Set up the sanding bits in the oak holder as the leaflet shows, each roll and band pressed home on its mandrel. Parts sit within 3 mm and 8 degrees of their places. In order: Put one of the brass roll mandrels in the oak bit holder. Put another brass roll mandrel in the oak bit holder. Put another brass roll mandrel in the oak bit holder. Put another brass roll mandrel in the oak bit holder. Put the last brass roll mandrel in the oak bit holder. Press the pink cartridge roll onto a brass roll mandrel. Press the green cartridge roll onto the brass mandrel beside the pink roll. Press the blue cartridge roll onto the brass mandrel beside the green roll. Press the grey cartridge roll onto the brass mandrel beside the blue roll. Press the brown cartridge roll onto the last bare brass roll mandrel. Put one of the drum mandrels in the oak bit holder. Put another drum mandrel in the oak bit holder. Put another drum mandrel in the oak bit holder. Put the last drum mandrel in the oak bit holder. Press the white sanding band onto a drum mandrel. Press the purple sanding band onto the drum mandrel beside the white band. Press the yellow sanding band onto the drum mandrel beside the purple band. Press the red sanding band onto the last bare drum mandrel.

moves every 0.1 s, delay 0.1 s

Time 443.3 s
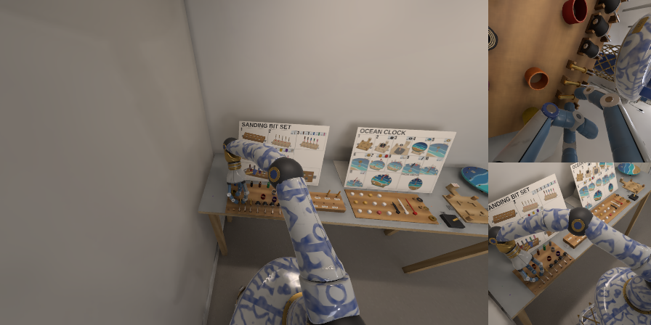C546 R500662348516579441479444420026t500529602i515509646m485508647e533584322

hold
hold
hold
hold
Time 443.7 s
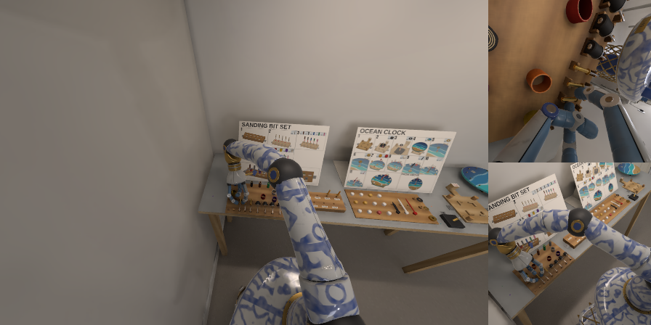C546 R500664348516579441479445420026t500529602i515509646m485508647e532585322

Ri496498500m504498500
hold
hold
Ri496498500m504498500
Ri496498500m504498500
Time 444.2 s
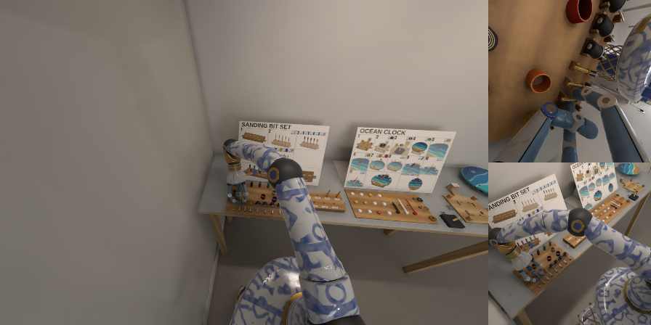C546 R500664348516579441479445420021t500529602i511507647m489506647e532585322

Rm504498500
Rt500499499i496498500m504498500
Rm504498499
Rt500499499i496498500m506498499
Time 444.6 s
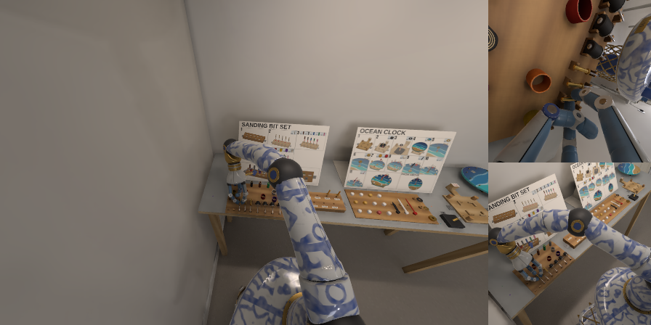C546 R500664348516579441479445420017t500528601i510505648m491505648e532585322

Rt500500499i494497498m507497497
Ri492496496m508497496
R501501500i492498496m507498496
R501500500
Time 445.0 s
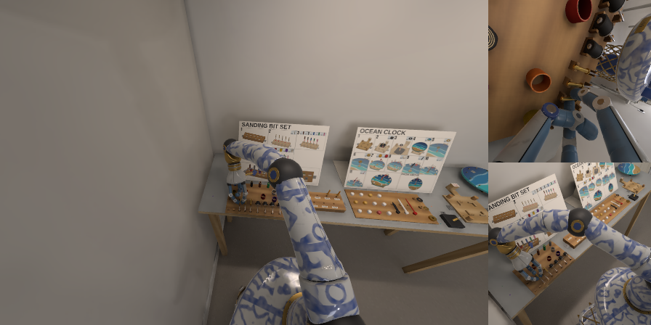C546 R500664348516579441479444420015t500528600i510504648m492504648e532585323

R501497500
R500493500
hold
hold
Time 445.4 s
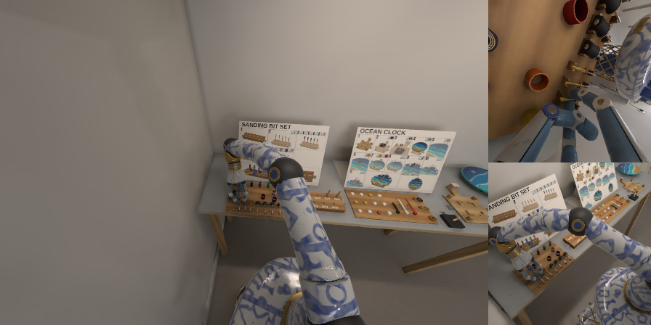C546 R500662348516579441479445420015t500528600i509504648m491503647e533584322

hold
R500495500
R501490500501500500500
R506487500504501498500
R512486499508503496500
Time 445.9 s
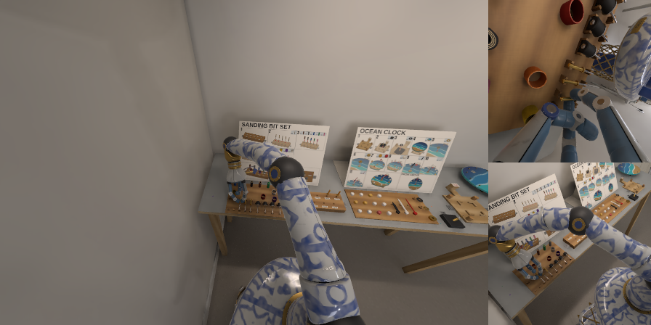C546 R500660348516580442479445419015t500528600i509504648m491503647e533583322

R520485500513505494500
R527485500518506493500
R536485500521506491500
R545484501523507490500
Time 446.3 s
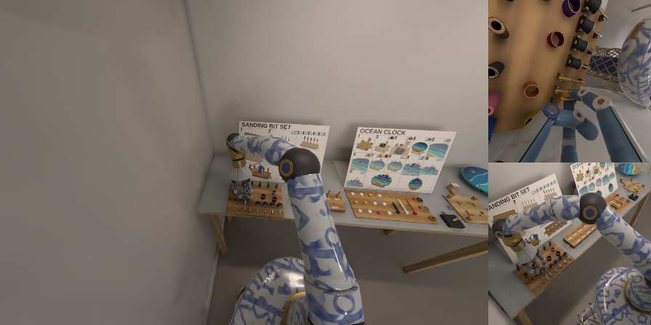C546 R508655349519587455470462413015t500528600i509504648m491503647e538568315

R551485502524508490500
R554486502523508490500
R557487502522507490500
R559488502522507490500
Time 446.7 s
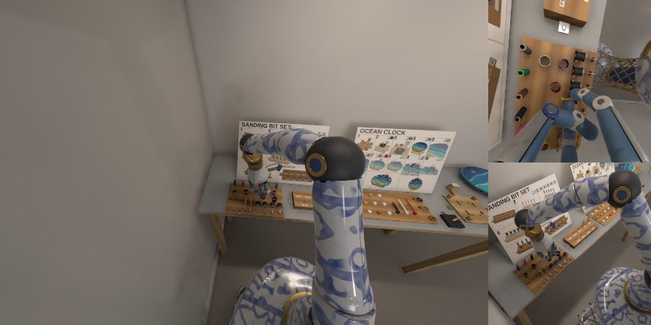C546 R529649351528595484457498410015t500528600i509504648m491503647e545548300

R560490502523507490500
R559491502523507490500
R559493503522507489500
R558494503523508489500
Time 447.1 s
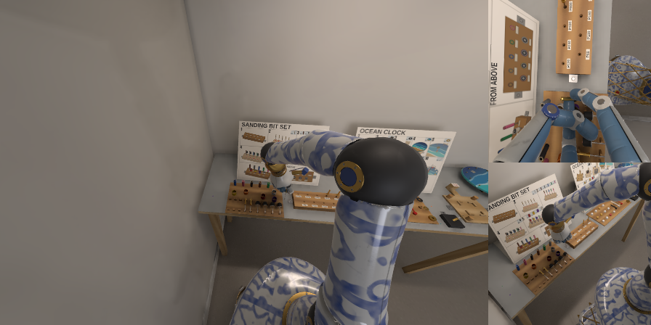C546 R554645352540591511450532420015t500528600i509504648m491503647e549538284

R555497503524508489500
R550499502524508489500
R542502502523508490500
R534504502522507490500
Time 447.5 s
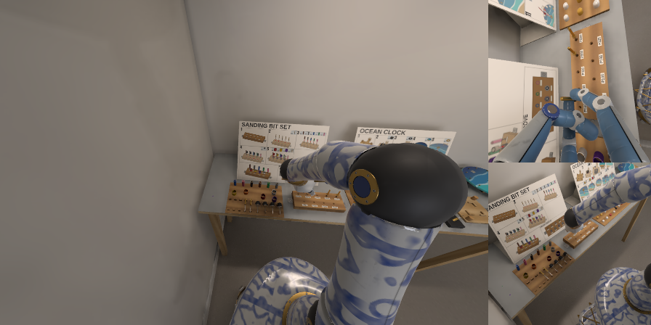C546 R578643354555576533449563441015t500528600i509504648m491503647e549535278

R524506502518505492500
R516507503513503494500
R509509502508502496500
R504509501504501498500
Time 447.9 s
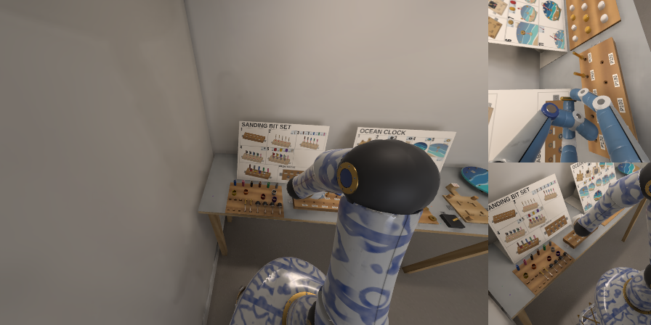C546 R589645355565560546452580464015t500528600i509504648m491503647e548537284

R501506501
hold
hold
hold
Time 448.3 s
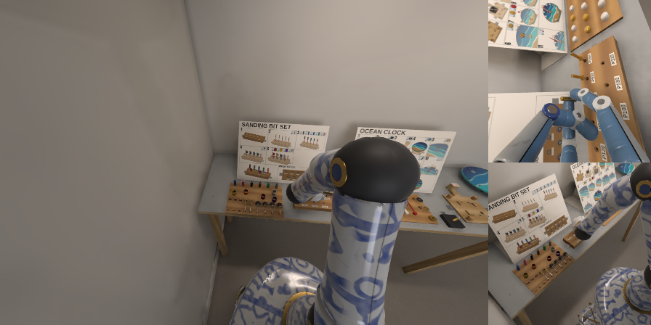C546 R590647355567558547453582467015t500528600i509504648m491503647e548539287

R499501500499500499500
R498503499498500498500
R498504499497500498500
R499505500
R500506500
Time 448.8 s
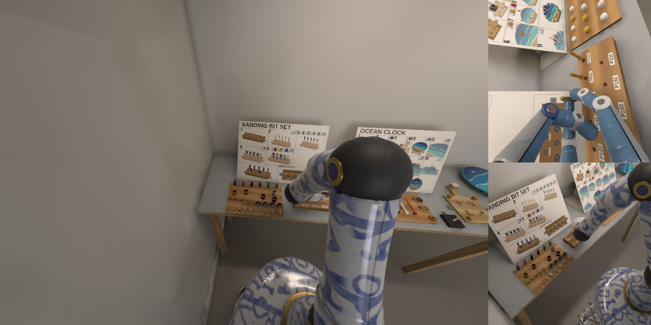C546 R590648355568557546455582465015t500528600i509504648m491503647e547540288

R500506500
R501506500
R501505500
R500505500
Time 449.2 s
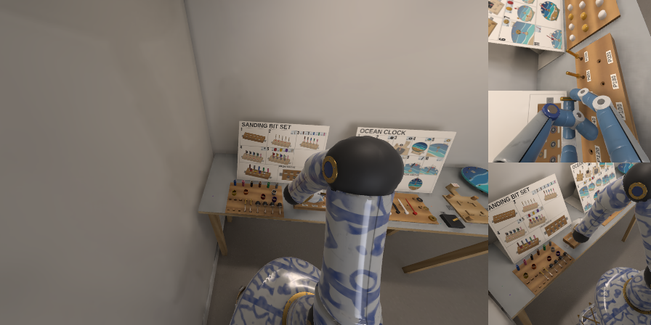C546 R590651355568557546455582464015t500528600i509504648m491503647e547542291

R500506499
R500506500
R500504500
hold
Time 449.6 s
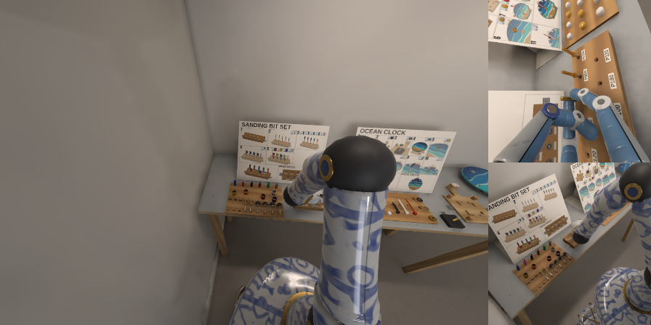C546 R590653355568558546455582464015t500528600i509504648m491503647e547543293

hold
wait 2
Ri504502500m496502500
Rt500499499
hold
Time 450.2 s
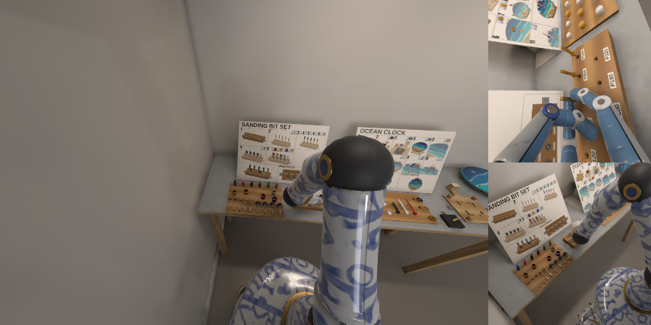C546 R590654355568558546455582464016t500528600i510504648m491504647e547543293

Rt500499499i504502500m497502500
Rt500500499i503503500m497503500
Rt500500499
Ri501502499
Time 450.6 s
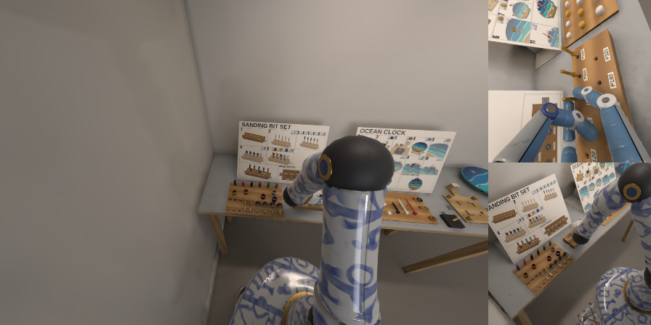C546 R590654355568558546455582464022t500527599i514507648m487506647e547543293

Rt500500501
hold
Rt500501502
Rt500501502m500501499
Rt500501502
R499500499t500500502
R496498497t500500501
R491494494
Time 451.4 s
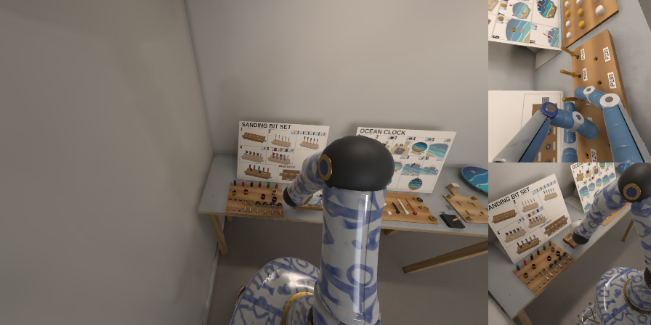C546 R590654355568558546455582464026t500528602i515509647m486509646e546543293

R481490490497499502500
R472488488492497503500
R465488489485495506500
R460490492478494509500
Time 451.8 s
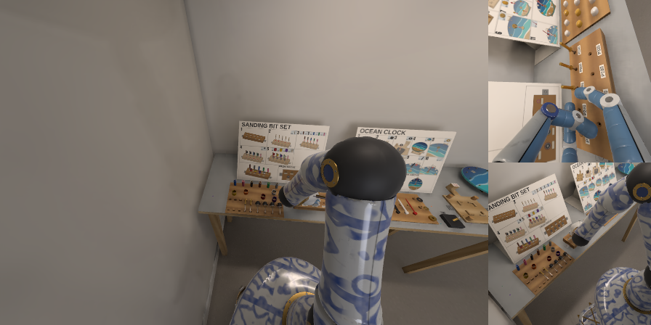C546 R582650351566561544454579460026t500528602i515509647m485509646e545539287

R453492495475493511500
R448495497474492512500
R444498499473491512500
R443500500473491512500
